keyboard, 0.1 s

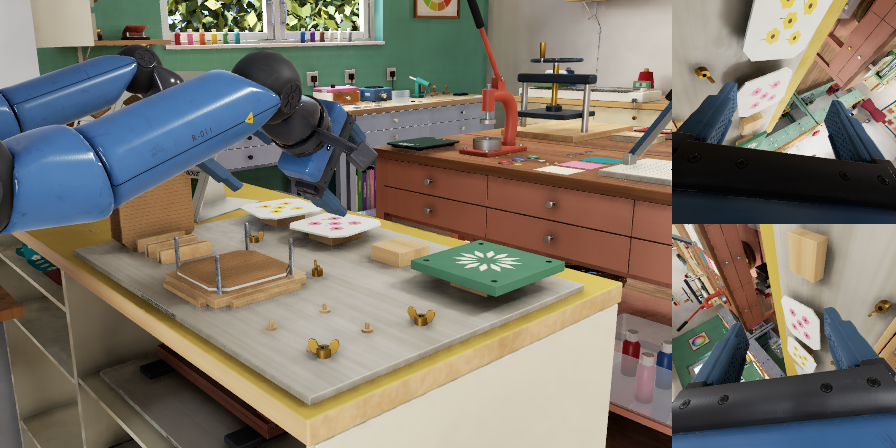R 11 170 884, 38 57 73, -39 81 -43, 80. L -144 182 1115, 73 67 13, 49 -64 59, 93. Base. Camera 1163, -1 25 97, 100 2 0

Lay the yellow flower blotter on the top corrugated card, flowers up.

L> a2 f4 w11 i4 e2 x1
